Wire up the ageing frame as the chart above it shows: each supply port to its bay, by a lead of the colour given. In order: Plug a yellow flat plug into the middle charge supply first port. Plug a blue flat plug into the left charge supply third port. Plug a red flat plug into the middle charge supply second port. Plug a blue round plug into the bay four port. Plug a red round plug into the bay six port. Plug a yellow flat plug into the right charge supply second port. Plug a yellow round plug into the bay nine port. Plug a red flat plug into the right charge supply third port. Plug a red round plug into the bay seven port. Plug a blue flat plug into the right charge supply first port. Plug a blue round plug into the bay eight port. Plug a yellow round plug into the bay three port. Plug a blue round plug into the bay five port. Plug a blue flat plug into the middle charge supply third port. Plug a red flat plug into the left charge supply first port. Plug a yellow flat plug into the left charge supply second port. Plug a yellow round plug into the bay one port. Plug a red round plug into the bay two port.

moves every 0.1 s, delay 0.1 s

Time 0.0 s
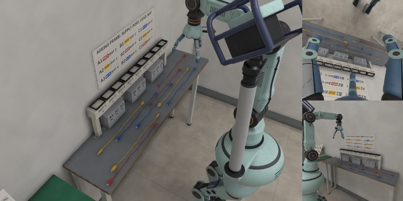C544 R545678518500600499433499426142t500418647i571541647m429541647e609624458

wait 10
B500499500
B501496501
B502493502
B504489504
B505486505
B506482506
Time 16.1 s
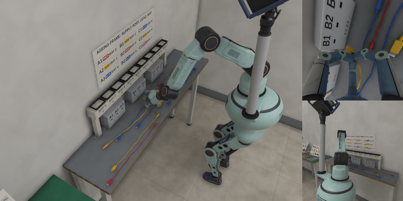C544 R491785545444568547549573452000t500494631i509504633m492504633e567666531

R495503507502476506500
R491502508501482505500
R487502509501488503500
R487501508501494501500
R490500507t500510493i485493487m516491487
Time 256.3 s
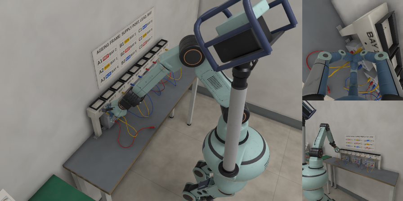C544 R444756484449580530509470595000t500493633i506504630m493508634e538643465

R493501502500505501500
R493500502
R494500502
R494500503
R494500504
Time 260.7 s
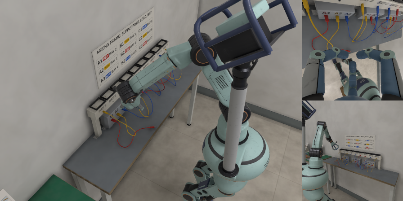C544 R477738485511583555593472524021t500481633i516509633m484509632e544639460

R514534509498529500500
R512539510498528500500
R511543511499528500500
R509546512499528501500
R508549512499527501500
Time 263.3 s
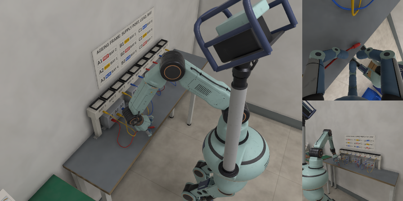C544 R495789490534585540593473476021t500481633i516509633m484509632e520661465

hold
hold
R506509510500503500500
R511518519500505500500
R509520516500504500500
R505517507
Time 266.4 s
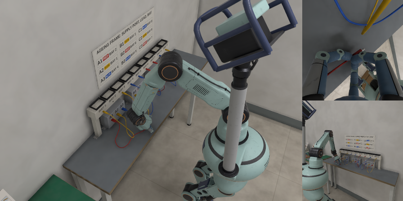C544 R494797499526585547596473496000t500490633i503502626m494509634e517666469

R500503500t500498498i507503504m499497496
Rt500492500i512506506m490499499
Rt500492501i512507506m489500500
Rt500494501
Rt500496501
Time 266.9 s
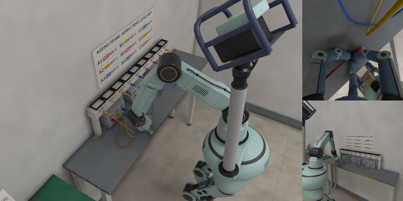C544 R494798499526585547596473496015t500484632i513508632m487508632e517666469

Rt500496501m496501501
Ri501500500
Rt500497501m496500501
R500500499
R499495498
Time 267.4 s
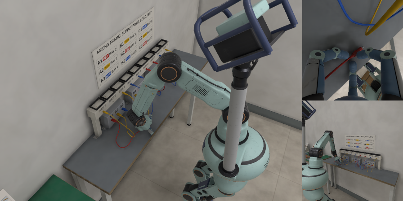C544 R494798499525585546596473496021t500481632i516509632m485510632e517666469

R498489496m497500501
R495483491t500501500m500500501
R493481487m502500500
R495487490
Rt500501500
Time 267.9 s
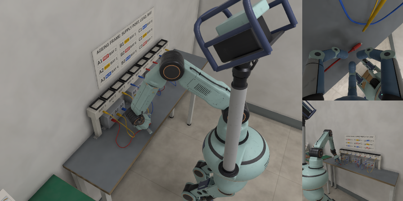C544 R491791495525585547596474496022t500481633i516509632m483509633e520661466

hold
R500501500
hold
hold
R503507511500505500500
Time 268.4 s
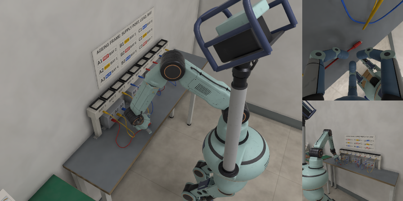C544 R491790495526585547596473496021t500481633i516509632m484509633e520661466

R506513520500509500500
R505517516500506500500
R503517507500502501500
R502512502
R501507501500500500500t500505500i496498500m505497500
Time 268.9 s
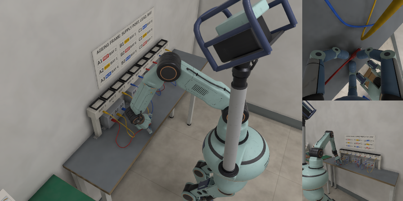C544 R494798501529585544596474487021t500482633i516509632m484509633e517667471

R500506501m504497500
R501507501i496498500
R501507501t500504500i496498500m503496500
R502507501i500499500m503496500
Rt500504500m503496500
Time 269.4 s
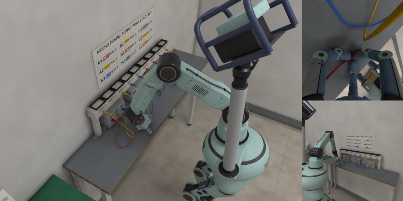C544 R493799501529585544596474487010t500488632i513508632m491508632e516667471

R502506501t500499500i500500501m503496500
R502503501m499498500
R502499501t500502499i495497498m503496497
R501495501
R501492501t500504498i496498497
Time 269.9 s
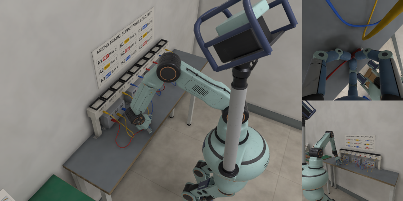C544 R494798501529585544596474487006t500489632i511506631m493505632e517667471

R500489500t500503499i497499498m504497497
R500488499t500504498i497499498m505496496
R500493500
R500498500t500505497i497498498m506495495
Ri497498498m507494494
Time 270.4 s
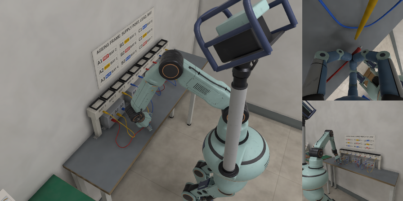C544 R494793501529585544596474487003t500490632i508505629m493506632e519664471

Rt500506497i496498498m508494494
R500499500i496498498m509493493
R499491498t500506497
R497481496m509493493
R495469493500499500500
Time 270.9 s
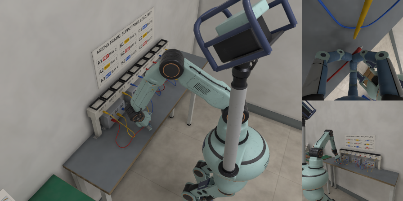C544 R493789500529585544596474487001t500491632i506504629m493506632e521661470

R493460491500497500500t500506496i496498498
R489457493501490499500t500507496i495497497m510492492
R486455495502483499500t500506496i496498498m509492493
R484459498502477499500t500508495i494497496m511491491
R483464501503473499500t500510493i492496494m513490488
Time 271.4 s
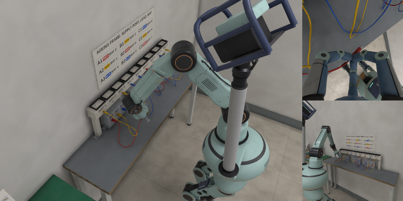C544 R486766497518584551596473511001t500491632i506503629m493506633e533647465

R482468502503471500500m514489488
R482470502503470500500
R482473503503470501500t500511492i491495492m515489486
R482477503503470501500t500510493i491495493m514489487
R482481503503470501500t500512491i489494491m516488485
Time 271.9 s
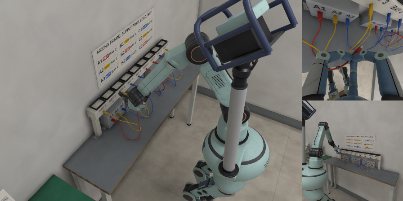C544 R475751499486581557576472559000t500491632i506503629m493506633e546638464

R482485503502470502500t500513490i488493490m518487483
R482488503502470502500t500515489i486493488m519486481
R482491503502471502500
R482497504501472502500i486492488
R481502506501473502500
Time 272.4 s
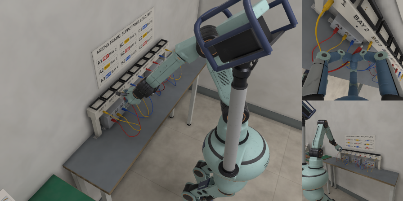C544 R465745500457579545538471588000t500492632i506503630m494507634e553634467

R480515508501480502500
R481526508500488501500
R485526507500494500500m520486480
R490520505
R495510503t500513490i487493489m518487482
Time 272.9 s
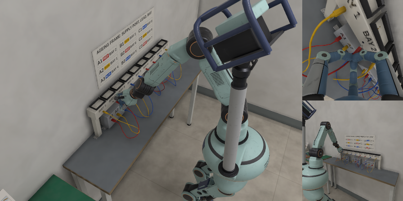C544 R455756504446578532513470595000t500492633i506503630m494507634e545639473

Rt500511492i490495492m515488486
R500500500
hold
hold
hold
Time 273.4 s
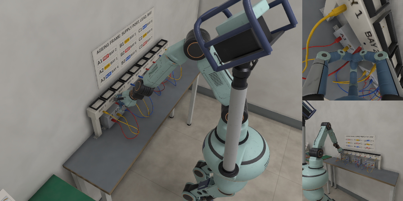C544 R455756504445577532514470594000t500492633i506503630m494506634e544640473

R498499502499503500500
R495499503499505499500
R494500502499504499500
R495500502
R495500503
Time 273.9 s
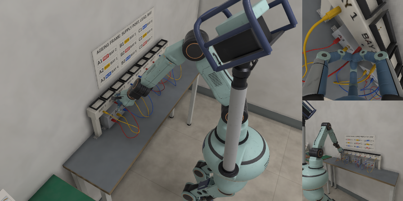C544 R453756505448578534518472594000t500492633i506503630m494506634e542641473

R494500504
R492500505t500512491i489494491m516488485
R491500505t500513490i488493490m518487483
R491500505t500515489i486492488m519486481
Rt500515488i486492487m520486480
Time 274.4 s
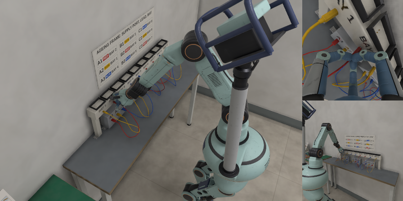C544 R451756506448578534518472594000t500491633i506503630m493506634e541642473

R499500501
R502500499
R503500499
Rt500512491i489494491m516488485
R502500499t500513491m517488484
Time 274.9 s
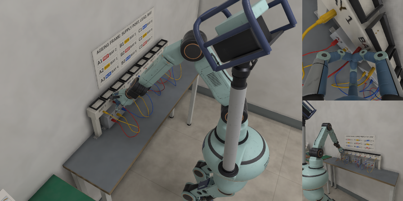C544 R451756506448578534518471594000t500492633i506503630m494506634e541642473

Rt500514489i487493488m518487481
Ri486493488m519486481
Rt500509492i491495492m513490486
R501500500t500498497i502501499m500497495
Rt500491500i509506502m491502498
Rt500489500i510506503m489503499
R501499499t500490501m489504500
